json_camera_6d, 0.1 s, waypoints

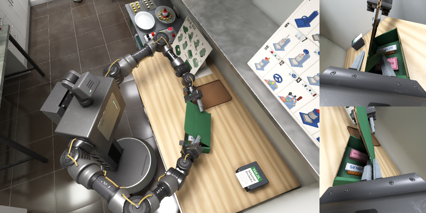R 210 177 1080, 46 -55 70, 64 -34 -69, 5. L 232 29 1181, 25 94 -23, -64 34 69, 46. Base. Camera 1183, -9 -53 -84
{"right": {"position": [0.210, 0.177, 1.080], "rotation": [-0.614, -0.765, -0.193, 0.640, -0.339, -0.690], "gripper": 0.005}, "left": {"position": [0.232, 0.029, 1.181], "rotation": [-0.730, 0.029, -0.683, -0.636, 0.338, 0.694], "gripper": 0.046}, "base": [0.000, 0.000, 0.000]}

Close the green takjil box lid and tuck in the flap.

{"right": {"position": [0.211, 0.178, 1.081], "rotation": [-0.609, -0.768, -0.200, 0.646, -0.334, -0.686], "gripper": 0.000}, "left": {"position": [0.242, -0.007, 1.212], "rotation": [-0.728, 0.027, -0.686, -0.639, 0.338, 0.691], "gripper": 0.046}, "base": [0.000, 0.000, 0.001]}
